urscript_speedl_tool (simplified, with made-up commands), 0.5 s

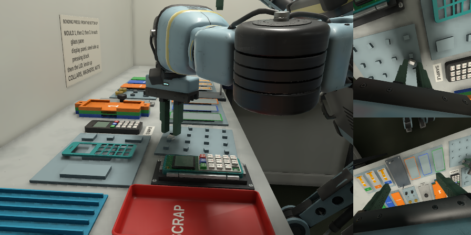R 130 -71 915, 0 100 0, -15 0 -99, 110. L -7 219 602, 0 100 0, -84 0 54, 21. Base. Camera 250, 1 31 95, 100 -2 0

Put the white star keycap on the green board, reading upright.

right: speedl(in_tool([0.000, 0.000, 0.000, 0.00, 0.00, 0.00]), a=5)
right: rq_move(0)
left: speedl(in_tool([0.000, 0.000, 0.019, 0.00, 0.00, 0.00]), a=5)
left: rq_move(207)
set_base([0.000, 0.000, 0.000])
